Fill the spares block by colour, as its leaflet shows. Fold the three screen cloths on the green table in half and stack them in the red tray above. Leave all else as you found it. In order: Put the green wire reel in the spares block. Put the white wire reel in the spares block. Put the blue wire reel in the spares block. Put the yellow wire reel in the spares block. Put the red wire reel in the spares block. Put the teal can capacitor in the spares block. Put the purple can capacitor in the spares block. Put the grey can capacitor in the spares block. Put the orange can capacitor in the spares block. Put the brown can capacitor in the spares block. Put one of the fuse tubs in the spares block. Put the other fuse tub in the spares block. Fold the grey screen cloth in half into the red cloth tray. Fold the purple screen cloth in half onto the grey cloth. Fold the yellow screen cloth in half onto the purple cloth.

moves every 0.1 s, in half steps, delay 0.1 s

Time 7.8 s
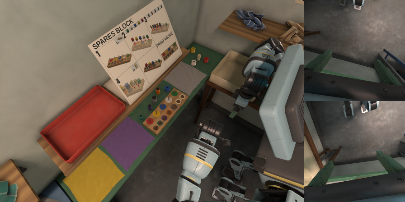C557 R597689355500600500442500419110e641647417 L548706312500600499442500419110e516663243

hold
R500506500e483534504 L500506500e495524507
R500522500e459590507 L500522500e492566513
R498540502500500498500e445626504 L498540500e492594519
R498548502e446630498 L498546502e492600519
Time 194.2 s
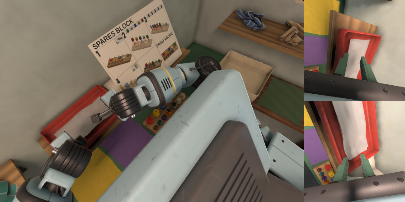C557 R449638332451577541441436549031e540611351 L419638296452577541441437550031e415610204

R557466460 L557466462e507468491
R558476464500500500503 L558474464498498500503
R550482472 L550482472
R536488482 L537490480
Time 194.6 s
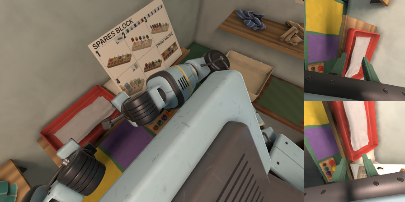C557 R461630323450576542442435549040e545605351 L431630288450576541441435549040e416604202

R517494490 L519496490
R504500496
hold
hold
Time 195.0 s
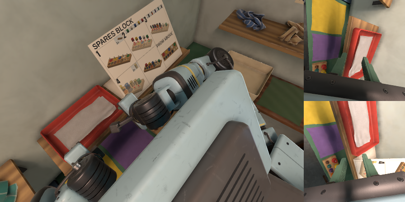C557 R466628321450576541442435549040e547604352 L436629285450577541441436549040e417602203

R504510502498502498500 L504508502
R507522507 L507520507500502498500
R513538514498500498500 L513538514498502498500
R518548518498500496500 L516548520496500496500
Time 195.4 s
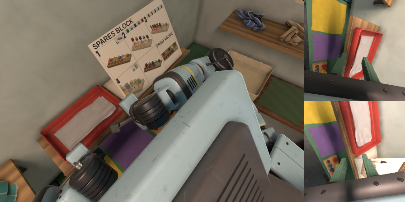C557 R467631321451577541442436550040e547605352 L437631286451577541441436549040e417603203

R520552520496500496500 L520554522496500496500
R520552518496500498500 L518552520
R515542514498500498500 L515542514498502498500
R509528509498502498500 L511528509
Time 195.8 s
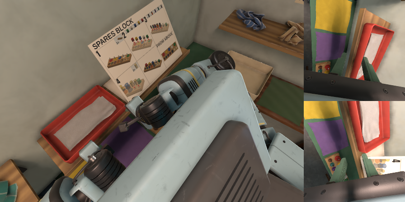C557 R471641325453579540440439551040e552612356 L440642290453579540440439551040e417608209

R506514505 L504512504498500498500
hold
L500500500500500500500
hold
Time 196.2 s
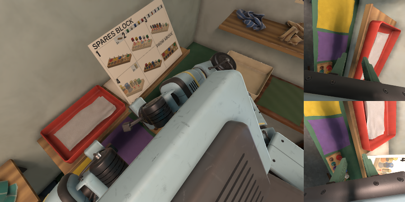C557 R472645327454580539440440552040e554614357 L442645291454580539439440552040e417610211

hold
R498508500 L500510500
R498522502498500498500e489530507 L498522502498500498500e491532511
R498536502e480554514 L498534502e484556518
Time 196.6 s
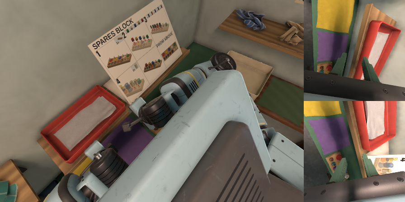C557 R472646327454580539440440552040e554614357 L442646291454580539439440552040e417611211

R498546502e476568517 L498544502e481572524
R498540500e478564514 L500540502e483570522
R502548498500500500500e481566512 L500550498500500500500e486572520
R502546500e482564512 L500546498e488566519
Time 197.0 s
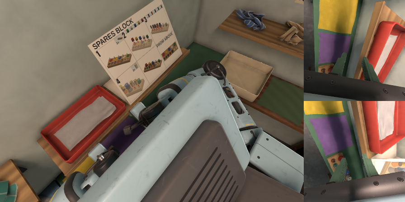C557 R472655327455581538439441553040e550628360 L441655292455581538438441553040e414625215

R500546500e483562510 L500544500e490564519
R500536500e483554508 L500536500e492554517
R500538500e483554506 L500538500e492556515
R500540500e485556506 L500542500e494558515
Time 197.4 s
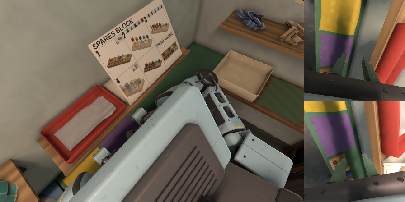C557 R472665327455581538439441553040e546641362 L441665291456581538438441553040e411639219

R500542500e485554504 L500540500e494556513
R500542500502500500500e487552505 L500540500e496554514
R500538498e488548503 L500538500502500502500e497552512
R500530498e490540503 L500532500e497542510
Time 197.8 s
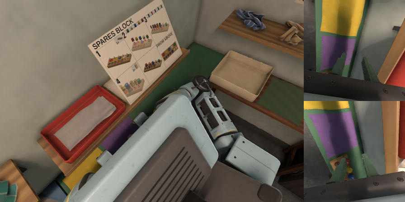C557 R472674327455581538439441553040e543653363 L441674291456581538438441553040e410651222

R500534500e492542503 L500536500e497544510
R500540500e492548503 L500540500e497550510
R500538500e494546503 L500538500e497544508
R500532500e494538503 L500532500e497534508
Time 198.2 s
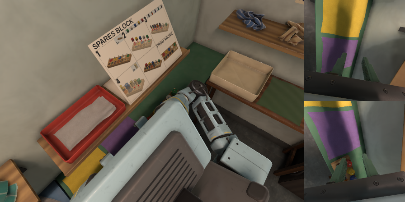C557 R472682327455580539439441552040e541663364 L441682291455580539439440552040e409662224

R500536500e494542503 L500536500e497536508
R500542500e492548503 L500540500e497540506
R500536500e494542503 L500536500e497534506
R500534500e494538503 L500534500e496530504
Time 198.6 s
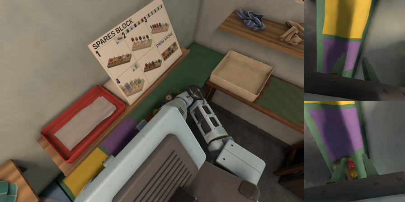C557 R472690327455580539439441553040e540672365 L442690291455580539439441552040e408670225

R500538500e492544503 L500538498e496532504
R500540500502500500500e490548503 L500540498e495536506
R500534500e490544503 L500534500e495532507
R500524500e488536503 L500524500e497526508
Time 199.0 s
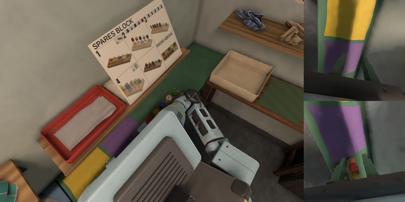C557 R472698327455580539439440552040e538682365 L442698291455580539439441552040e407677226

R500512498e492522503 L500514500
R500504498500500500500e494510499 L502504500502500502500
R500500500
L500502500500500500500
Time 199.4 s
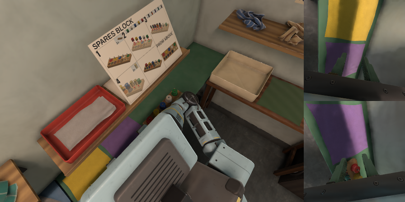C557 R472701327455580539439440552040e536687365 L442701291454580539439440552040e407681227

hold
hold
R499514512502500502504e519498506 L499514512500500500504e498492496
R497528524502500504513e541494513 L495528524502502502513e500484496
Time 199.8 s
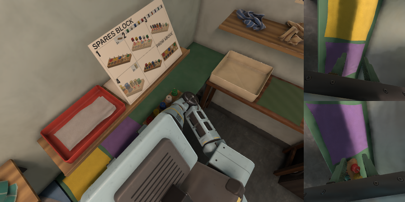C557 R472701327455580539439440552040e536687365 L442701291454580539439440552040e407681227

R497546540502502504500e556494517 L493544540504502504500e504480498
R494556550504502504503e561498515 L490556549504502502503e507484505
R490560551500502500500e551512510 L488560551500502498500e505500513
R489560545494500495500e538524506 L487558545496502496500
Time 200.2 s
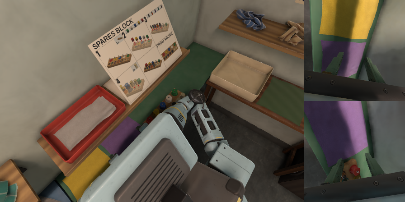C557 R471710334453578542442437551056e546686368 L440710299453578541441437551056e407677227

R487556539491500491500 L483556538493502491500
R486552535489500489500 L484554536489500487500
R484552532489500489500 L484554534488500484500
R484552532487500486500 L484550532487500486500
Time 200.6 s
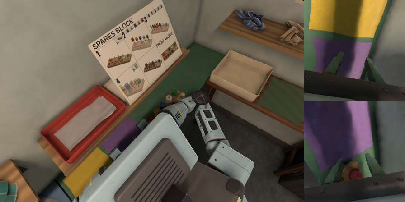C557 R468722343458583537438444555056e552691369 L437722308458583537438444555056e408683230

R487544527486500484500 L485542526488500484500
R488536521484500484500 L488536521486500482500
R488526515482500482500 L488526515484502480500
R489520511480500480500 L489522511482502478500
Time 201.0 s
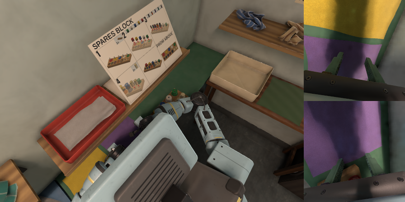C557 R465732349468590528433457560056e551695369 L434732314468591528432458560056e410688233

R489518509480498478500 L489518509480500478500
R489518509480500478500 L491516509480500478500
R491514505480500480500 L493516507480500478500
R494512503480500480500 L493514505482500480500
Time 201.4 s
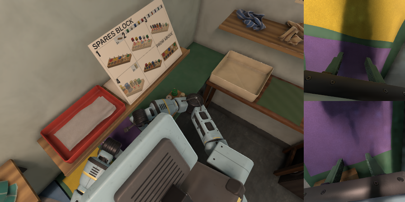C557 R463736351484598514427478565056e545695368 L431736316484598514427479565056e412690236

R498512504484500480500 L496512504484500482500
R498512502486500484500 L498512504486500484500
R498512502491500491500 L498512502491500491500
R500512502496500496500 L498510500496500496500
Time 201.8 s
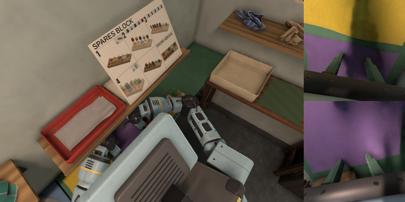C557 R462739352498600501425497566056e538696366 L430739317499600501425498566056e415692241

L500506500
hold
hold
hold
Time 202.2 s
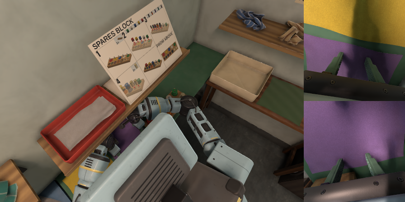C557 R462741352500600500425500566056e538696365 L430741317501600500425501566056e415693241

R500502500 L500502500
R500504500 L500504500
R500508500 L500508500
R500508500 L498508500
R500508500 L498508500
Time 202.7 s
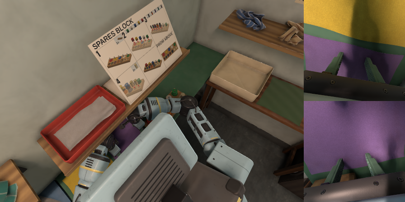C557 R462741352500600500425500566056e538697365 L430742317501600500425501566056e416694241

L500506500
L500508500
R500508500
R500508500500500500495 L500508500498500500495
hold
L500508500500500500500
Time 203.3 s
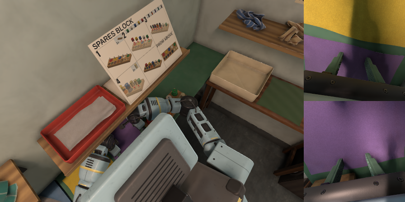C557 R462742352500600500425500566056e538697365 L430742317500600500425500566055e416694241

hold
R500506502500500500494 L500508500500500500494
hold
hold
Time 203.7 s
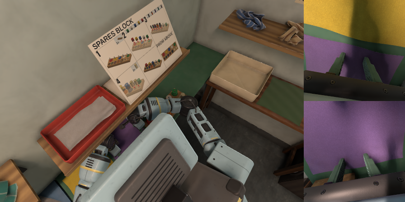C557 R462742352500600500425500566046e538697365 L430742317500600500425500566046e416694241

R498508502
R498508502500500500494 L498508500500500500494
hold
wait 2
R500506500500500500494 L498508502500500500495
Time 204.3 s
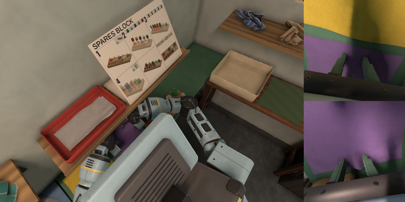C557 R462742352500600500425500566041e537697365 L430742317500600500425500567041e416694241

hold
R500508502
hold
R500508502500500500495 L498506500500500500494
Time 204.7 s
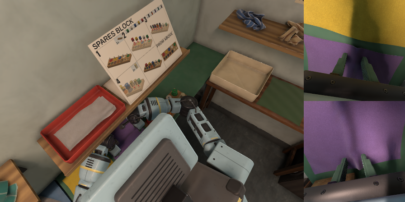C557 R462742352500600500425500566036e538697365 L430742317500600500425500567037e416694241

hold
L498508500
hold
R500506502500500500494 L498508502500500500494
hold
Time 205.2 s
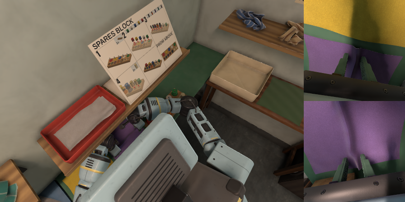C557 R462741352500600500425500566027e538697365 L430742317500600500425500567026e415694241

R500508502
L498508500
R500508500500500500494 L498508500500500500494
hold
hold
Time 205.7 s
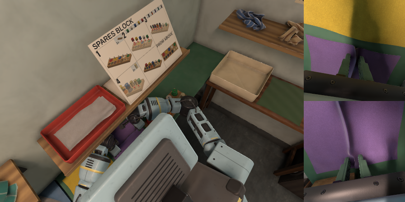C557 R462741352499600500425500566021e538697365 L430742317500600500425500567021e415694241

hold
R500508502500500500494 L498508502498500500495
hold
hold
hold
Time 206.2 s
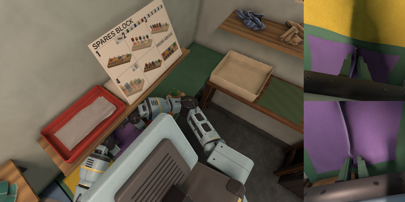C557 R462741352499600500425499566016e538697365 L430742317500600499425501567016e416694241

R500508502500500500492 L498508500500500500492
R500508502500500500492 L498508500500500500492
L500508500500500500495
hold
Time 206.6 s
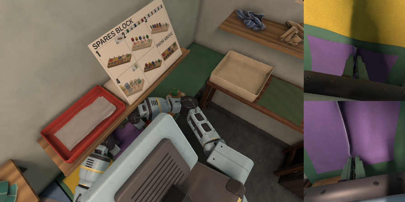C557 R461741352499600500425499566007e538697366 L430742317500600500425500567008e416694241

hold
hold
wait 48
R500508500500500498497
hold
